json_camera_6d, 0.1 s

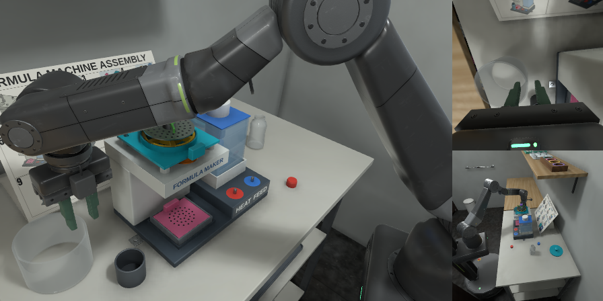R -259 119 563, -9 84 54, 67 -35 66, 30. Base. Camera 516, 9 -84 -54
{"arm": {"position": [-0.259, 0.119, 0.563], "rotation": [-0.737, -0.419, 0.531, 0.670, -0.348, 0.656], "gripper": 0.030}, "base": [0.000, 0.000, 0.000]}

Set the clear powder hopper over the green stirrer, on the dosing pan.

{"arm": {"position": [-0.261, 0.133, 0.571], "rotation": [-0.737, -0.422, 0.529, 0.670, -0.346, 0.657], "gripper": 0.030}, "base": [0.000, 0.000, 0.000]}
